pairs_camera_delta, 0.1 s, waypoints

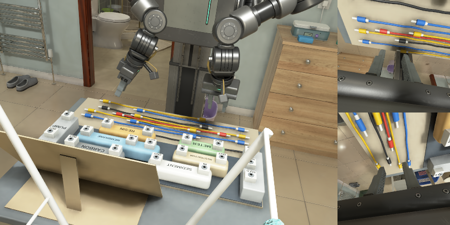R -175 -81 1098, -46 70 54, -23 50 -84, 37. L 164 -22 1024, 2 63 78, -95 -22 20, 37. Base. Camera 648, 9 -85 -53

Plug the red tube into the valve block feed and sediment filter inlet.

R: position x=-1 y=+10 z=+6 rotation rx=+0.1 ry=-0.3 rz=+0.1 grip=-8 | L: position x=+17 y=+17 z=+14 rotation rx=+0.3 ry=+21.8 rz=+11.6 grip=-8
